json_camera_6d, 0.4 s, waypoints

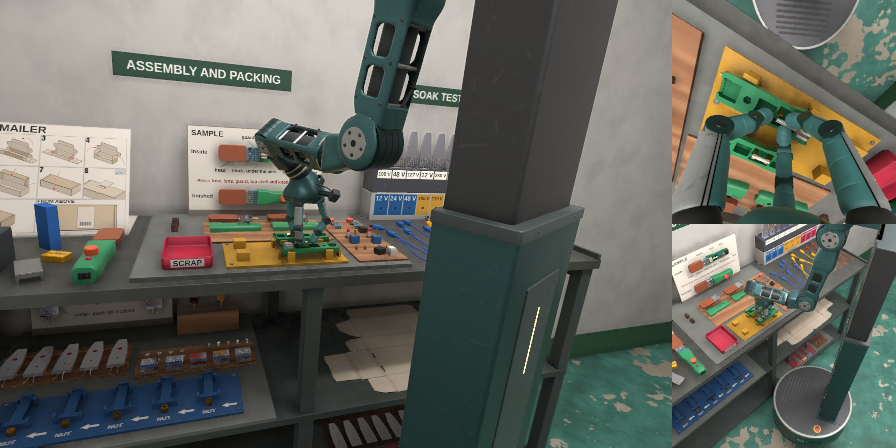R -78 35 947, -5 96 28, -94 4 -33, 13, tips 0 -24 152, 9 5 153, -9 5 153. Base. Camera 357, 8 -96 -27
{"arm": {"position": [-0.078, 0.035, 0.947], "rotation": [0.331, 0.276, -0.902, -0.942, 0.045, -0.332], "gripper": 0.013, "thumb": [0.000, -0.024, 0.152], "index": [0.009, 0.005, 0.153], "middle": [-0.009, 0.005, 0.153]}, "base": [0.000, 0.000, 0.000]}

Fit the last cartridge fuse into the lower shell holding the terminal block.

{"arm": {"position": [-0.078, 0.038, 0.947], "rotation": [0.332, 0.277, -0.902, -0.942, 0.045, -0.333], "gripper": 0.000, "thumb": [0.000, -0.024, 0.152], "index": [0.005, 0.003, 0.150], "middle": [-0.003, 0.002, 0.150]}, "base": [0.000, 0.000, 0.000]}
